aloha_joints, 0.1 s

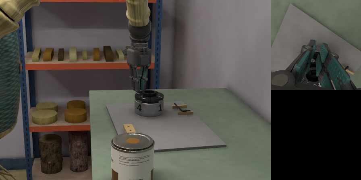R joints 131 -1 44 106 132 45 145, 625 133 97, 0 0 -100, 96 26 0, 13. Torso joints 776. Base. Camera 300 -1291 517, 21 94 -29, 98 -21 2
[2.284, -0.009, 0.766, 1.858, 2.305, 0.778, 2.539, 0.12, 0.776, 0.000, 0.000, 0.000]

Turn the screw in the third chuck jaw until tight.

[2.228, 0.062, 0.839, 1.885, 2.176, 0.842, 2.142, 0.12, 0.776, 0.000, 0.000, 0.000]
